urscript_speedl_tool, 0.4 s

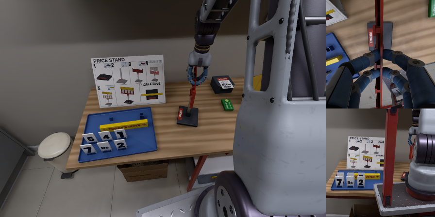R 153 433 580, 0 100 0, 99 1 -17, 0, tips 18 -5 146, 18 8 146, -18 7 146, -18 -6 146. Base. Head -17 47. Camera 1505, 0 73 68, 100 0 0

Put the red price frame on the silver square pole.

speedl(in_tool([-0.001, 0.000, 0.023, 0.00, 0.00, 0.00]), a=5)
rq_move(255)
set_thumb([0.000, 0.000, 0.000])
set_index([0.000, 0.000, 0.000])
set_middle([0.000, 0.000, 0.000])
set_ring([0.000, 0.000, 0.000])
set_base([0.000, 0.000, 0.000])
set_head([0.00, 0.00])
